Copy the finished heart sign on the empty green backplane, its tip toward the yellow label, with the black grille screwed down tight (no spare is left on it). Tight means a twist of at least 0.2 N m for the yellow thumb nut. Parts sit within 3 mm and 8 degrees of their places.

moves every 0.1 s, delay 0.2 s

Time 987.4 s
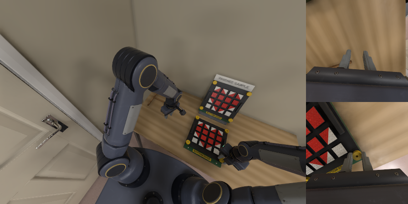C553 R593671279500600500556500417023e595541246 L524661344499600500421499438032e483542310

L560505503500470499500
L560506504501470499500
L560507503501470499500
L554506502500473500500
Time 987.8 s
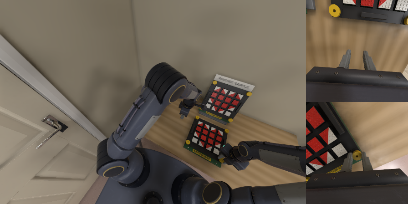C553 R593671279500600500556500417023e594541246 L549663345499600499455499411032e503551307

L547506502500476500500
L533505502500483499500
L519504501501490499500
L508502501501495499500
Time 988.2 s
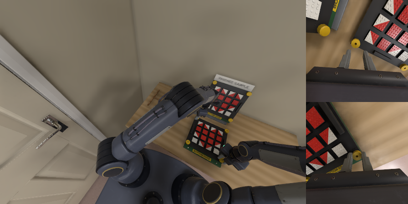C553 R593671279500600500556500417023e594541246 L571666346499600500490499400032e519565304

hold
hold
L499499500
L499500500
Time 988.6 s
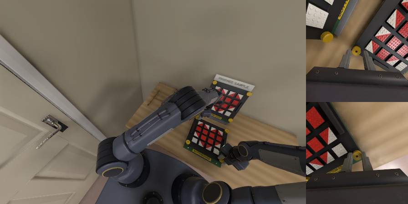C553 R593671279500600500556500417023e594541246 L575667347500600500497500400032e522570304

L499504500
L498508500
L498510500
L498510500500500500489
L499506499
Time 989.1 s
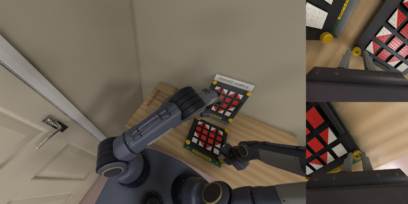C553 R593671279500600500556500417023e594541246 L575669347500600500497500400032e522570304

hold
hold
L499499499
hold
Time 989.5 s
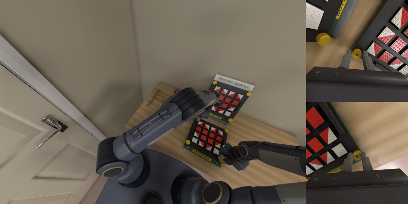C553 R593671279500600500556500417023e594541246 L575672347500600500497500400025e523572304

R499501499500503500507 L499499499500502500495
R499501499500515500500 L499499499500515500500
R499501499500530500500 L499499499500530500500
R499501499500544500500 L499499499500544500500
R499500499500553500500 L499499499500552499500
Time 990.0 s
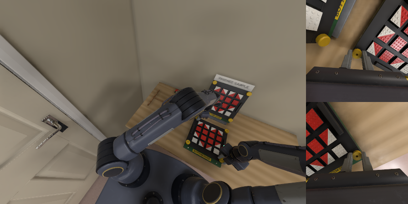C553 R593671279500600500549500413023e594541246 L575672347500600500489500401024e523572305

R499500499500558500500 L499499499499557499500
R499500499500559500500 L499499499499558500500
R499500499499559500500 L499499499500558500500
R499500499499558500500 L499499499500558499500
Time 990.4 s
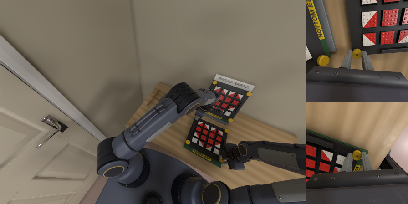C553 R593671279500600500482500402024e592540249 L575672347500600500427500431024e519571310

R499500499500557500500 L499499499500557499500
R499500499500558500500 L499499499500558499500e489503518
R499500499500558500500 L499499499500558500500
R499500499499558500500 L499499499499558500500
